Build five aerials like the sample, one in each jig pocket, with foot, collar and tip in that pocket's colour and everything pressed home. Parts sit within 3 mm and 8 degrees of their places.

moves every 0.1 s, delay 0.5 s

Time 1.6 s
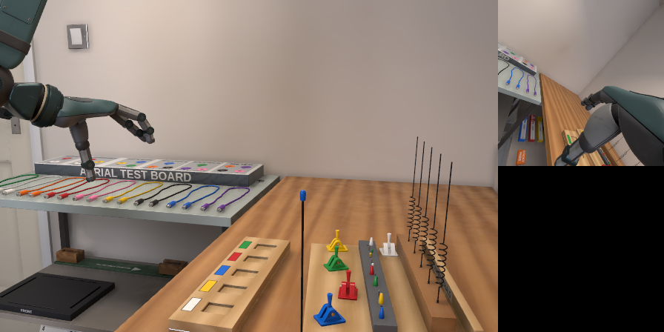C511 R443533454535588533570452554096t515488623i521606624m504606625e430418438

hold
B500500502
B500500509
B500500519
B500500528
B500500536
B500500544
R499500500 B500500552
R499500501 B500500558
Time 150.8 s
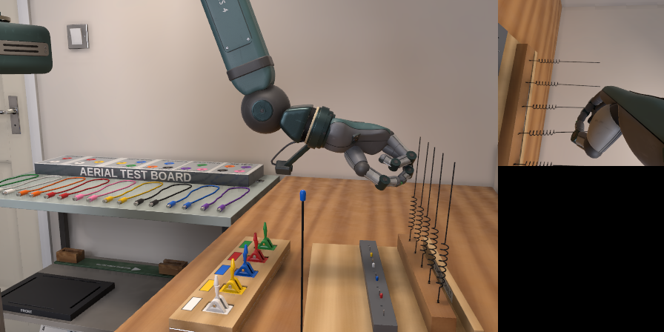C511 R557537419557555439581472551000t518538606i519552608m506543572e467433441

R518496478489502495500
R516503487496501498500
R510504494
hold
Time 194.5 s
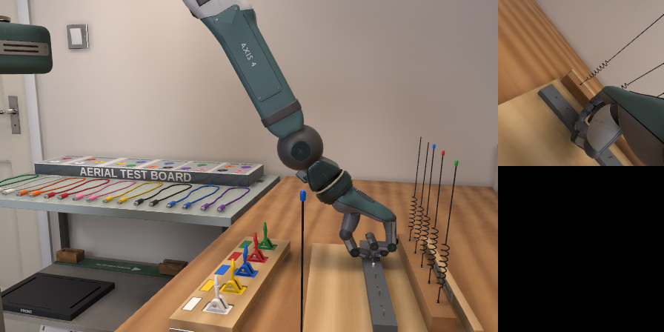C511 R552579447506600496600494496000t518538606i519552608m506544572e470456450

R500498500
hold
hold
R501487500498498499500
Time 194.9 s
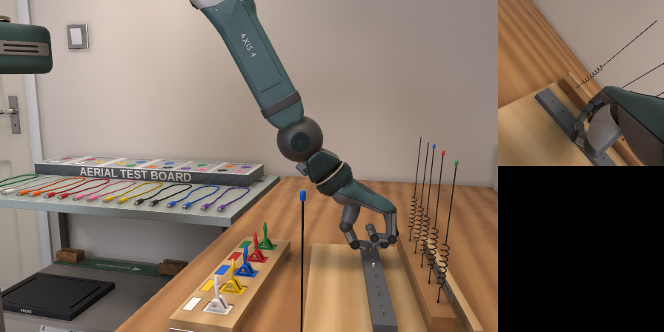C511 R552575447506600496600494496000t518538606i519552608m506544571e470451450

R502475500496496497500
R503469500491490493500
R504467500485485488500
R506468500482484486500
R506471500480484486500
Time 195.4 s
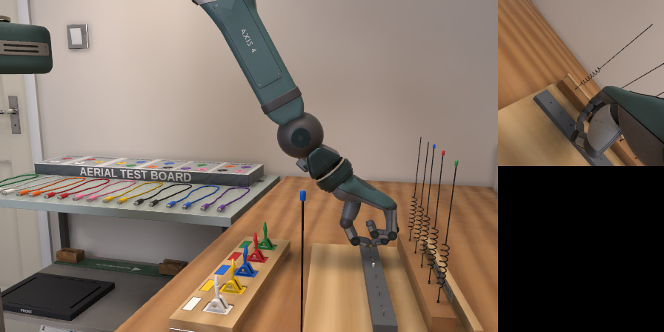C511 R552572447507600495600493498000t518538606i519552608m506544571e470449450

R506472500479485486500
R506472500479486486500
R506472499478488486500
R505472499477489485500
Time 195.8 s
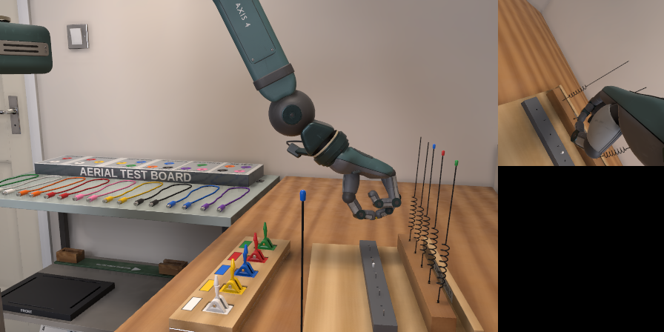C511 R555558446525595479596479519000t518538606i519552608m506544571e469438451

R505472499477490485500
R506472499476492485500
R506473499476493485500
R506475499476494485500
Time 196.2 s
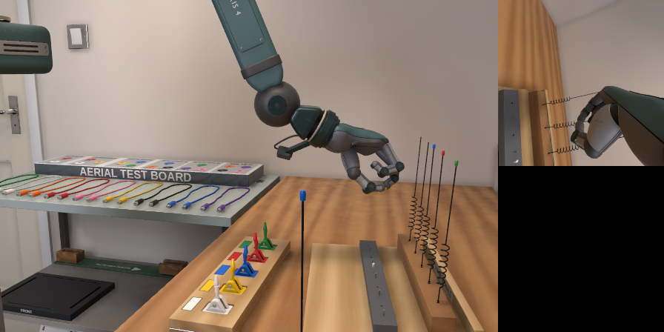C511 R558545445550576459583471547000t518538606i519552608m506544571e468433452

R512478498476496486500
R519483496478498487500
R522493495486500491500
R521501495494500496500
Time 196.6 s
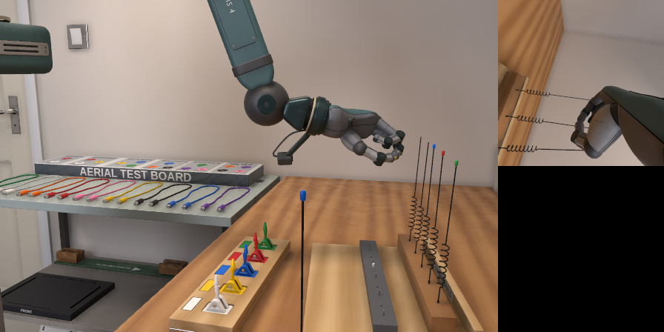C511 R562530445572541444568475569000t518538606i519552608m506544571e468432454

R513503498
R504501500
hold
hold
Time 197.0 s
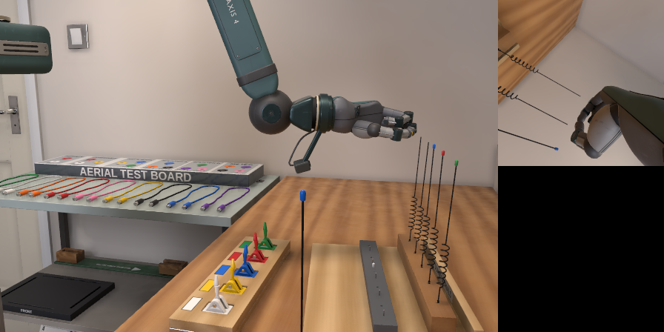C511 R569523443578514438563484576000t518538606i519552608m506544571e469438454

R499501498500500500500
R499502496
R499502496500501500500
R499502496
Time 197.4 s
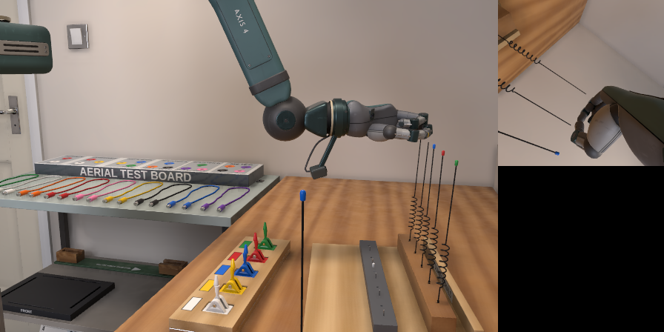C511 R572524442578512438563485576000t518538606i519552608m506544571e470441453

R499502497
hold
R500501499
hold
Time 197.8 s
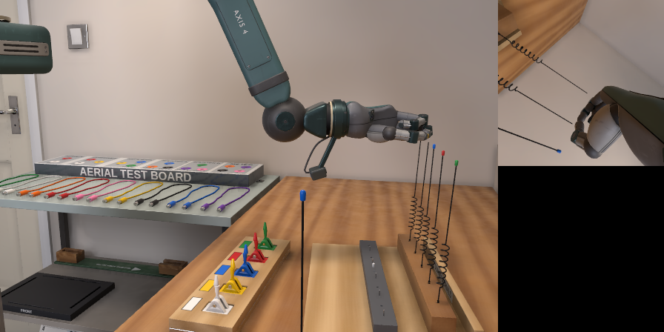C511 R572524441577512438564485576000t518538606i519552608m506544571e470441453

hold
hold
hold
R500501500
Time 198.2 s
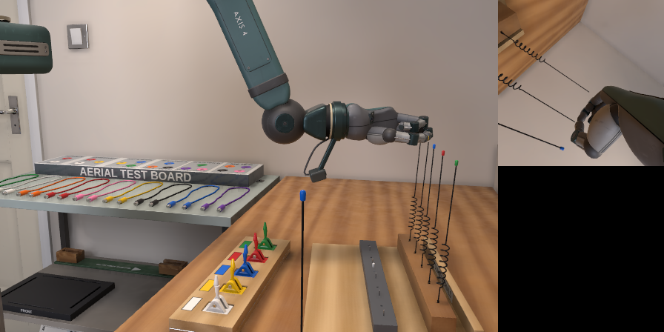C511 R572525440577512437564485575000t518538606i519552608m506544571e470442453

hold
R500502500
R500502500
R500502500
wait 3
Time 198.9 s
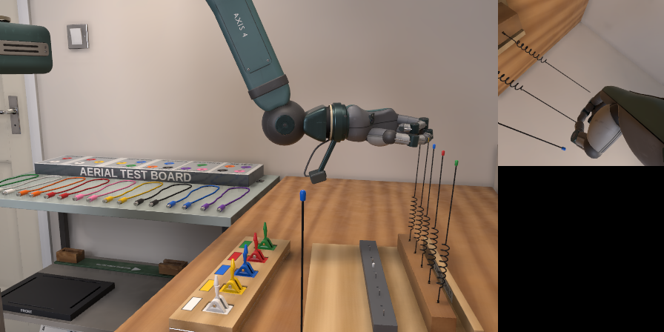C511 R572526440577512437564485575000t518538606i519552608m506544571e470443452

Ri500500499
Ri500501500
Rt500499500i500503500
Rt500496500i499506500
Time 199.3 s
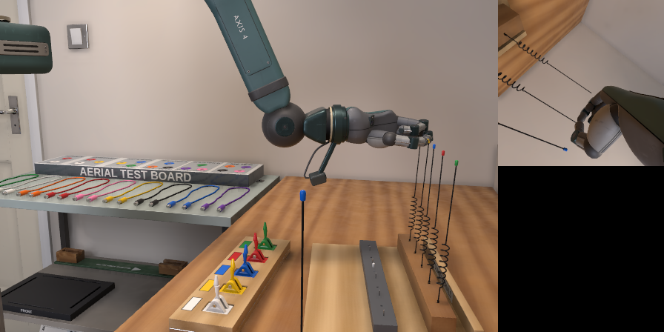C511 R572526440577512437564485575000t518538606i519552608m506544571e470443452

Rt500495500i499508500m500500502
hold
Rm500500502
hold
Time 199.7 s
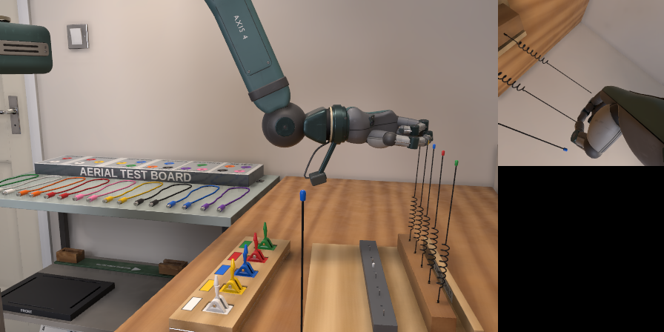C511 R572526440577512437564485575000t518538606i519552607m506544571e470443452

Rm500500501
hold
R498499500
R493493500
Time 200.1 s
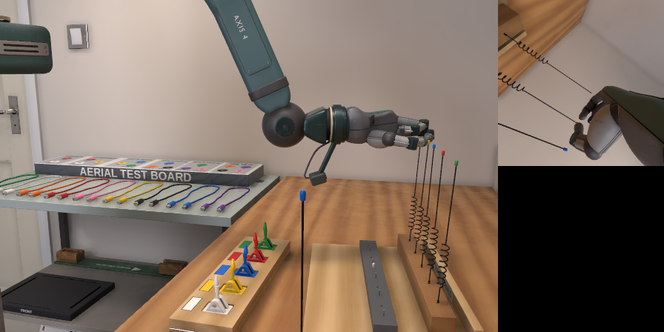C511 R572526440577512437564485575004t518533606i518561607m506544573e470443452

R487489501501500501500
R479495501505500503500
R476506500510501506500
R482519497517502510500
R490528495523504513500
R493531494525506514500
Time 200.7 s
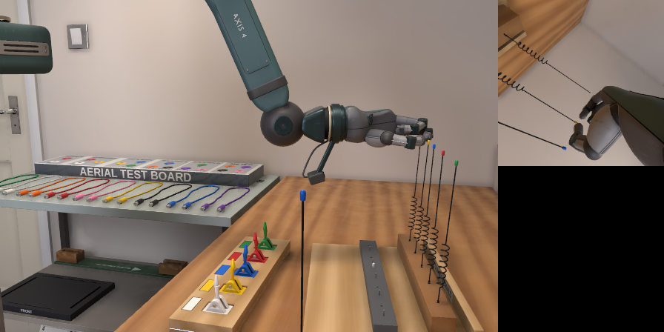C511 R570524440577512437564484575004t518533606i518561608m506544574e469439453

R493532495525507514500
R494531496525509514500
R494531496524510514500
R493531496523511514500
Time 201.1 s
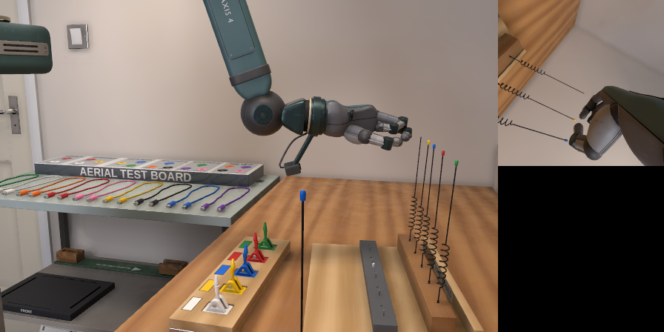C511 R562530440573533440568478570004t518533606i518561608m506544574e468434451

R493531496523512513500
R494531496522514513500
R493531496522515513500
R493531496521516513500
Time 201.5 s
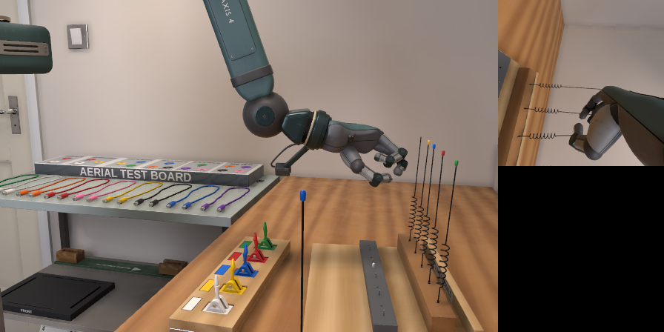C511 R558547438553571454582470548004t518533606i518561608m506544574e469436449

R493531496519517513500
R495528497517516512500
R497524498514514510500
R498513499508508506500
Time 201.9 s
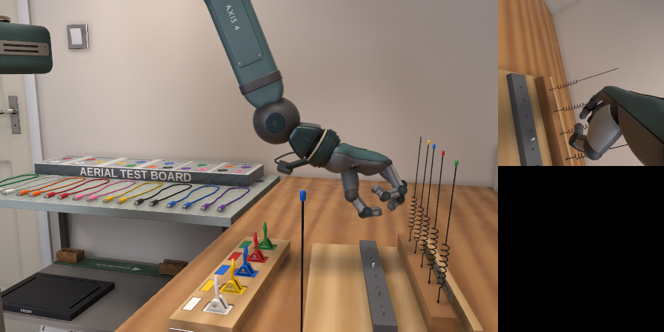C511 R554560437532590470594475524004t518533606i518561608m506544574e469442447

R499504500
hold
hold
R498501504
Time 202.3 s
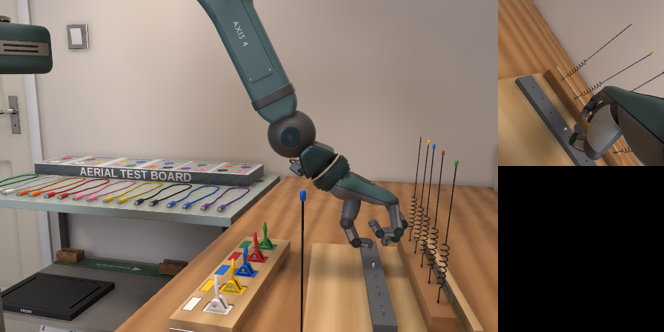C511 R551573436509599492599491495004t518533606i518561608m506544574e470451445

R497504508500499499500
R497508507
R497510505500499500500
R499508502
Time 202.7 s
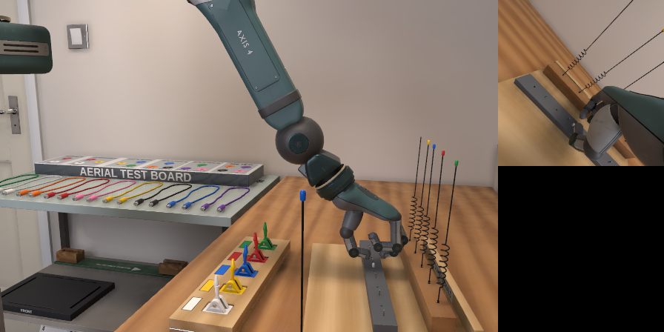C511 R550576437505600496599494490004t518533606i518561608m506544574e470452445

R500504500
R498501499
R497500498
R497499497500500500500
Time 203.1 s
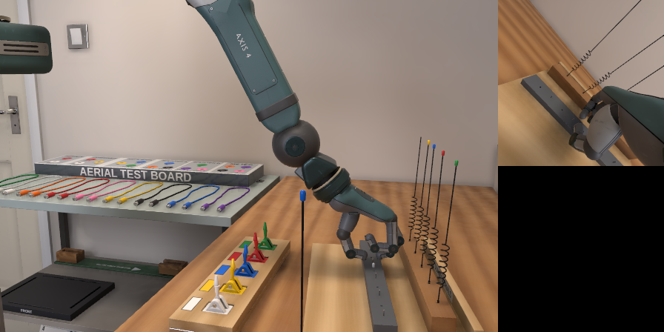C511 R549578439506600496599494491004t518533606i518561608m506544574e470454446

R497498497
R497498497500501500500
R497497497
R499493497
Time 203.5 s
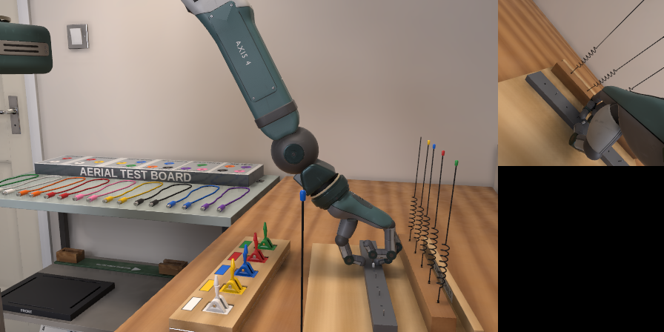C511 R549580439506600496599494491004t518533606i518561608m506544574e470454446

R502489497
R505491495500501500500
R507496494
R505499496
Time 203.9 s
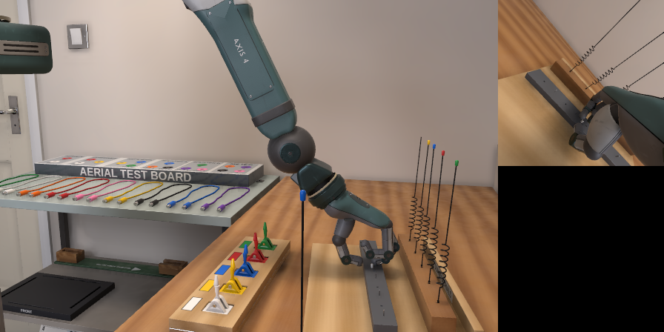C511 R547579438506600496599494491004t518533606i518561608m506544574e470453445

hold
hold
hold
R494502506500499500500
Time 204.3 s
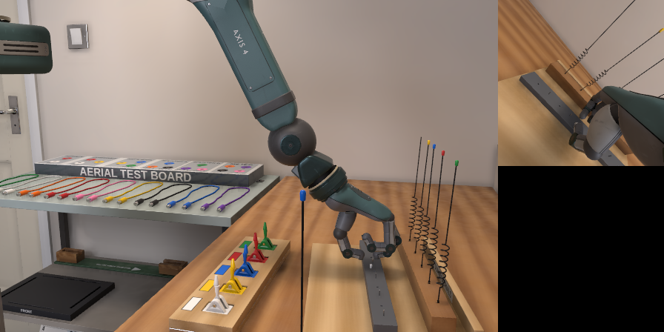C511 R549576436506600496599494490004t518533606i518561608m506544574e469451444

R488505511
R489508510500499500500
R493510506500499500500
R497508503
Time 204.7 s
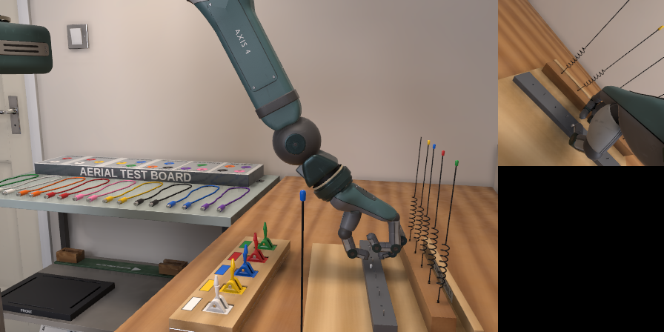C511 R550575435506600496599494490004t518533606i518561608m506544574e469451444

R500504500
R500502498
R499500497
R500499496500501500500
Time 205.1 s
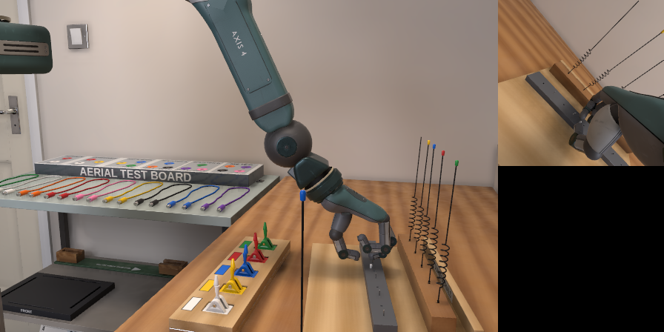C511 R546578439506600496599494491004t518533606i518561608m506544574e470452445

R500499496
R500499496
R501497496500501500500
R503492496
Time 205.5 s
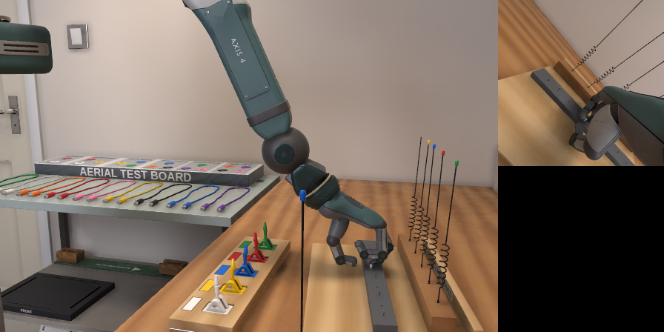C511 R545580438506600496599494491004t518533606i518561608m506544574e470452445

R504489495
R508491494500501500500
R511496493
R507499495
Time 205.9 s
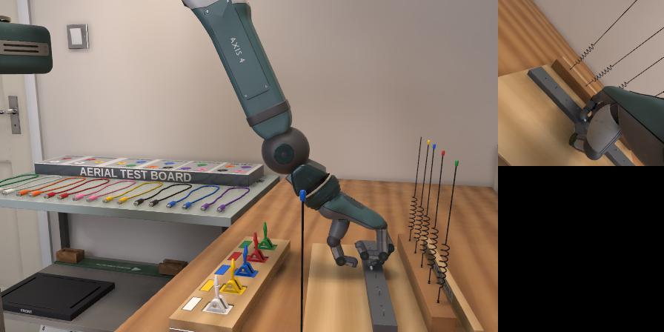C511 R546579437506600496599494490004t518533606i518561608m506544574e469452444

hold
hold
hold
R500505502
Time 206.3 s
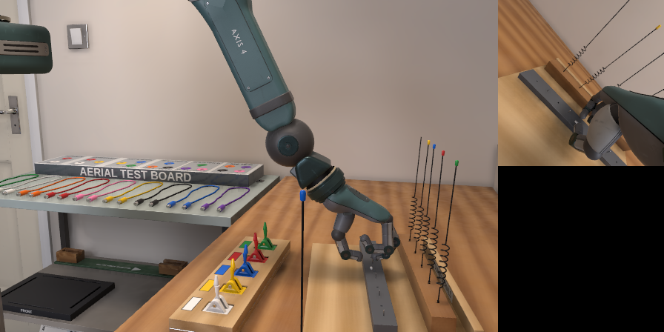C511 R548576435506600496599494489004t518533606i518561608m506544574e469451443

R500509503
R499509502
R499508501
R500505501
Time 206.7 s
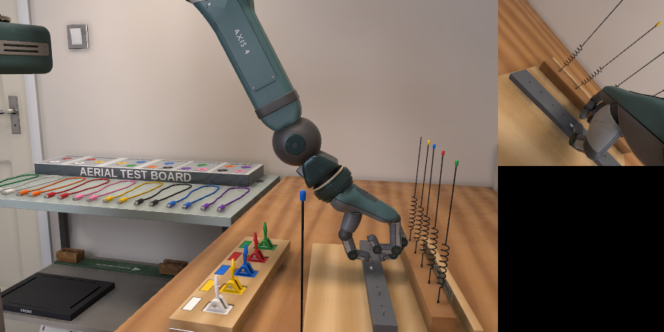C511 R549575434506600496599494489004t518533606i518561608m506544574e469451443

hold
R500501500
hold
hold
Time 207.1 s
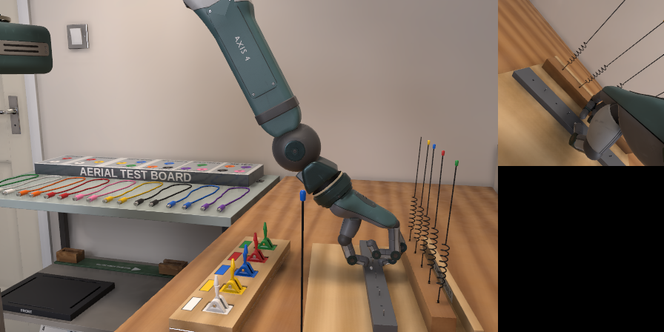C511 R549579434506600496599494489004t518533606i518561608m506544574e469455443

Rt500505500i500495500
hold
hold
Ri501495500
hold
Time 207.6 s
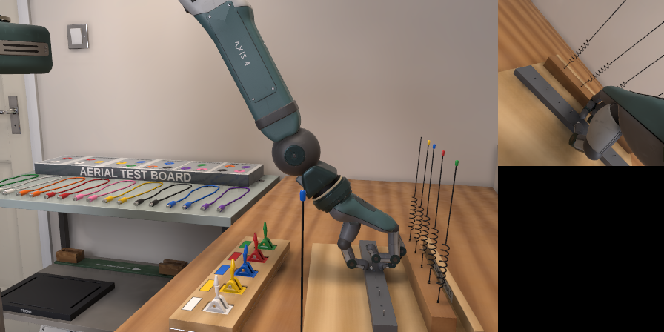C511 R549580435506600496599494489004t518533606i518561608m506544574e469455444

Rt500501500i501495500
Rt500502500i500497500
Rt500498500i499500500
Rt500499499i500500499m500500499
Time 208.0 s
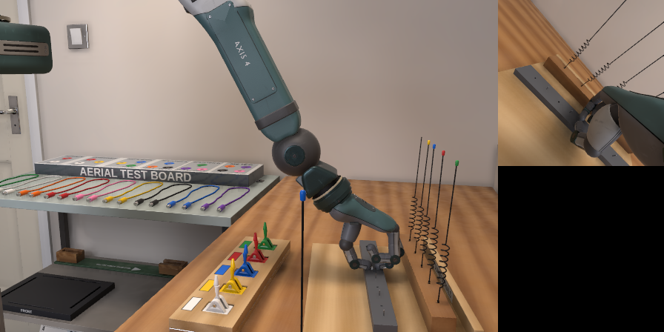C511 R549580435506600496599494489000t518538606i519556608m506544574e469455444

Rt500501499i500499499
Rt500501500m500500498
hold
hold
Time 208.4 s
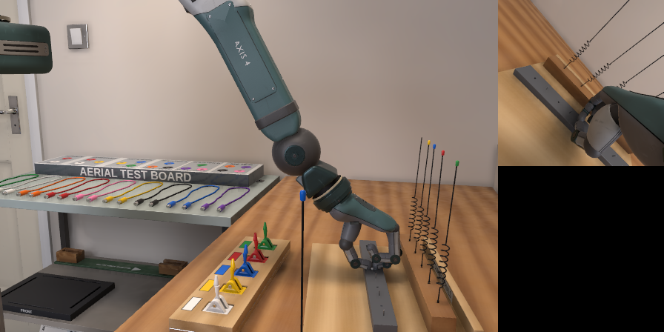C511 R549580435506600496599494489000t518538606i519553608m506544574e469455444

R500499500
R500497500
R500493500
R500490500
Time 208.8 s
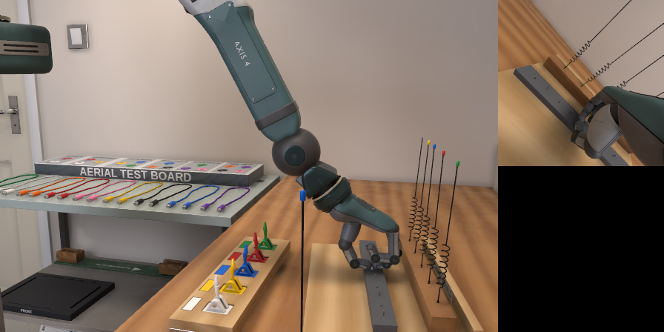C511 R549580435506600496599494489000t518538606i519552607m506544572e469455444

R500489500m500500499
R500490500
R500493500
hold
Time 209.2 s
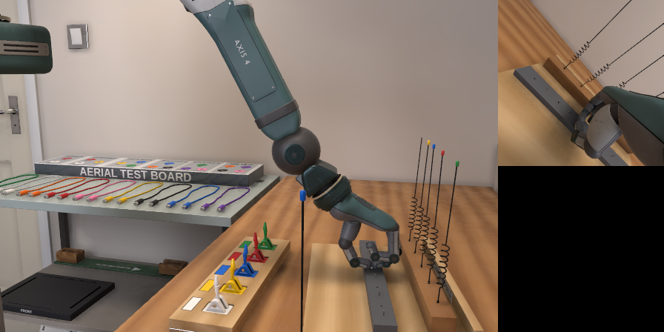C511 R549578435506600496599494489000t518538606i519552607m506544572e469454444

hold
hold
R501488502498498499500
R502475503496495497500
